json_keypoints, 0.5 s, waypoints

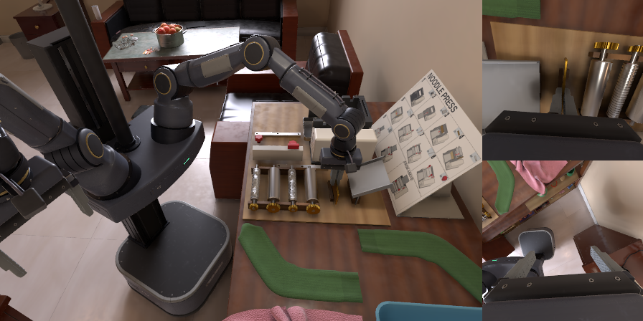R 363 -406 394, 0 0 -100, 0 -100 0, 110. L 651 216 64, 0 0 -100, -90 -43 0, 4. Base. Camera 766 -461 786, -41 59 -69, 85 52 -6
{"right": {"points": [363.5, -406.0, 514.4, 363.2, -340.9, 394.4, 363.2, -470.9, 394.3]}, "left": {"points": [651.4, 215.9, 184.1, 640.6, 210.9, 64.1, 661.9, 221.2, 64.1]}, "base": [0.0, 0.0, 0.000]}

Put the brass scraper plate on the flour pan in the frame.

{"right": {"points": [363.2, -406.0, 514.4, 363.0, -340.9, 394.4, 363.1, -470.9, 394.3]}, "left": {"points": [619.9, 299.9, 347.8, 610.9, 295.6, 227.8, 628.9, 304.3, 227.8]}, "base": [0.0, -0.1, -0.001]}
